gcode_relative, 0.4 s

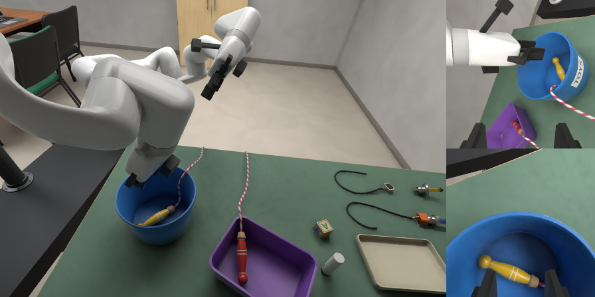R 431 -31 180, -37 13 -92, 27 96 2, 40. L 533 198 314, -22 -86 -47, -40 51 -76, 56. Camera 660 -352 604, -11 73 -67, 98 20 7

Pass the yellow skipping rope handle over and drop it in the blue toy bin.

T1 G91 G1 X-0.3 Y0.4 Z49.6 A-0.1 B0.0 C0.2 S88.6
